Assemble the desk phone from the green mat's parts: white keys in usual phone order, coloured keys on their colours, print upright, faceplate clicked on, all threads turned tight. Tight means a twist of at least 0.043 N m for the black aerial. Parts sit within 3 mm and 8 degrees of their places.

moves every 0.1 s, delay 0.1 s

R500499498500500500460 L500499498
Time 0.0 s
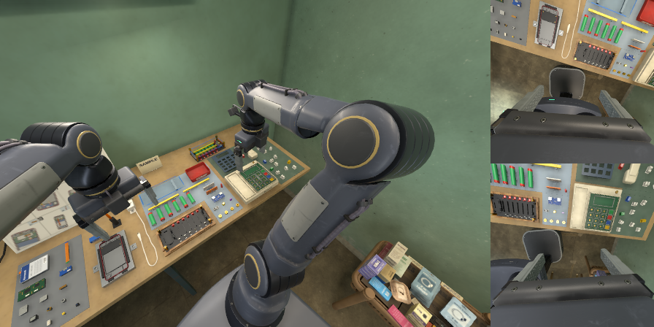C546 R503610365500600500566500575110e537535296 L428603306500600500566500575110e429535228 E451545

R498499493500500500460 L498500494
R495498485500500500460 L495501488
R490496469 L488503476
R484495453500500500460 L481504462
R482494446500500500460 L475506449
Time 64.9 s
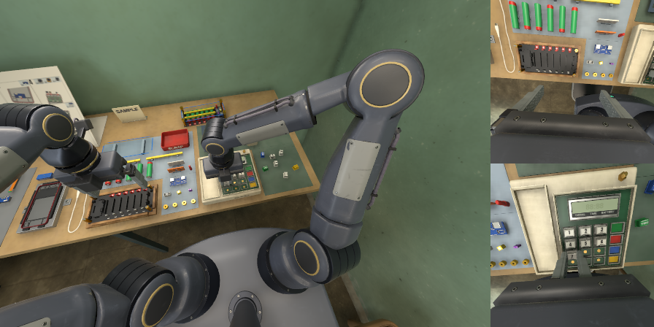C558 R481640323500600500598500521017e550545317 L416610302500600500598500520110e412537226 E488557

R501502499500500500503
hold
hold
hold
hold
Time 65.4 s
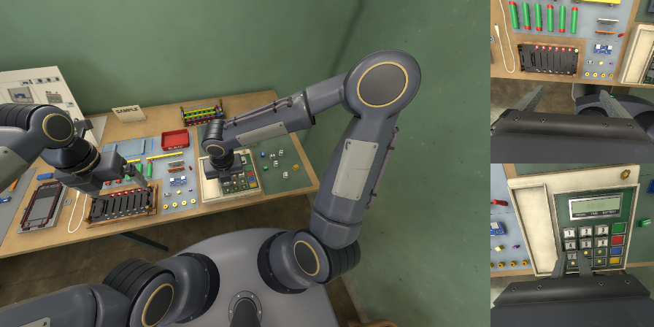C558 R481641323500600500598500521020e549545318 L416610302500600500598500520110e412537226 E488557

hold
R501492499
R504487502
R518489513
R533496525500501500500
R543499532
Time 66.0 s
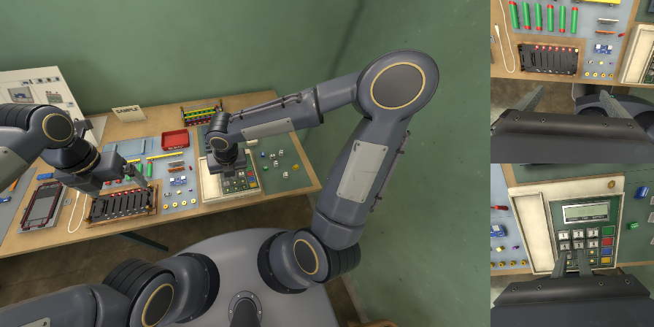C558 R488637329500600500598500521020e556543314 L416610302500600500598500520110e412537226 E488557

R546500534500501500506e531501488
R547500535501501500500e529502489
R548502536
R546505534
R544509533500501500500
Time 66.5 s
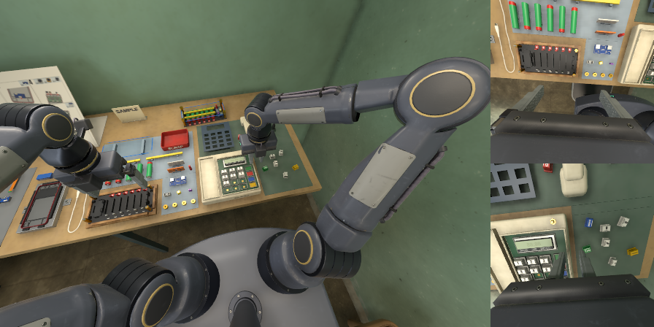C558 R512639348499600500598500520026e570544308 L416610302500600500598500520110e411537226 E488557

R536511527
R528511522
R517510513501501499500
R509509506
hold
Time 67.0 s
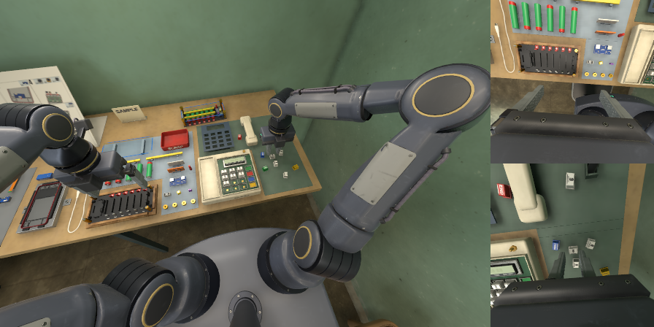C558 R525644357500600500598500518026e574547310 L416610302500600500598500520110e411537225 E488557

hold
R500500499
R500500499
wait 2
R499503499500499500500
R499507499
R499508499
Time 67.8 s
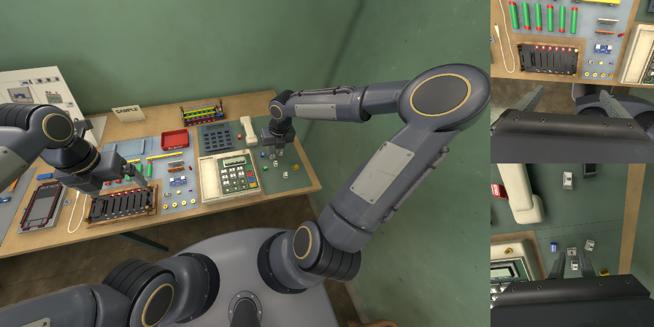C558 R525646358500600501598500519026e574548311 L416610302500600500598500520110e411537226 E488557

R500507499
R500505499
R501503499500500501489
hold
hold
